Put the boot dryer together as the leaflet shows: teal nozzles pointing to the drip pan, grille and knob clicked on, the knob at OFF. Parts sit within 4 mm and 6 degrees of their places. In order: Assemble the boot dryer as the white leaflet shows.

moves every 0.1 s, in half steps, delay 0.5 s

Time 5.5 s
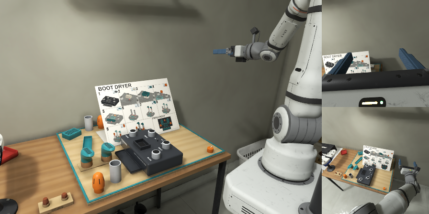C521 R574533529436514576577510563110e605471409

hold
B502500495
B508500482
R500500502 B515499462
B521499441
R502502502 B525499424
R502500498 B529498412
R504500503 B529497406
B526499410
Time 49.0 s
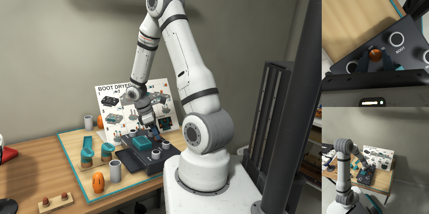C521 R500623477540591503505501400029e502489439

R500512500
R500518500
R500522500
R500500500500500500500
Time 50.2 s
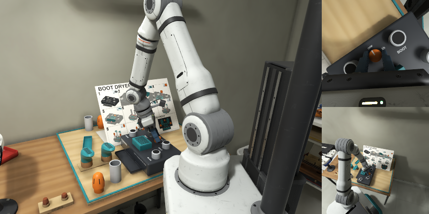C521 R500626477541591504505502400029e501490441

hold
R500498500500502502513
hold
R500498500500500500500
hold
R500500500
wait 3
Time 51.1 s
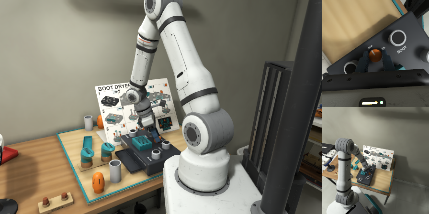C521 R500626477540591503504502400037e501490441

R500502500
R498502500500500500476
R498502500
hold
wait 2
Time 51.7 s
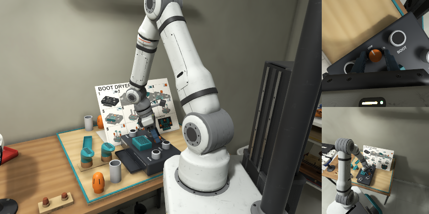C521 R500626477541591503505502400042e501490441

hold
hold
hold
R500498500
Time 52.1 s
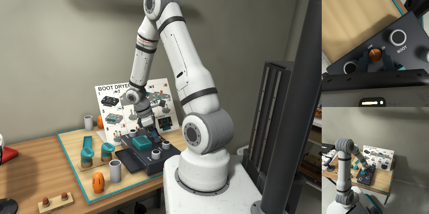C521 R500626477541591503505502400029e501490441

R500494500
R500490500
R500500500
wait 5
R500500500500500500513
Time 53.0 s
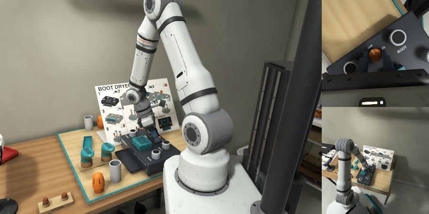C521 R500626477541591503505502400029e501490441

hold
hold
hold
hold
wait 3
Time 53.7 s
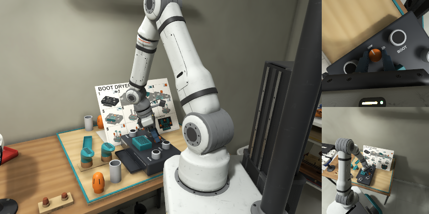C521 R500626477541591503505502400035e501490441

R490478498500502500500
R477456493500504502500
R446444485499514504500
R421446475501526506500
R408452472500534508500
R408460471500538510500
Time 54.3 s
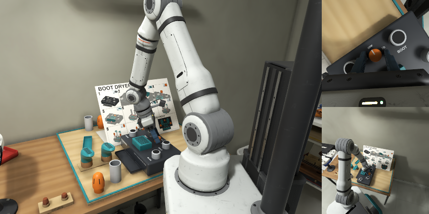C521 R500626477541591503505501400042e501489440

R411470475500538510500
R413480478502538511500
R416494480502540511500
R420502483504540511500
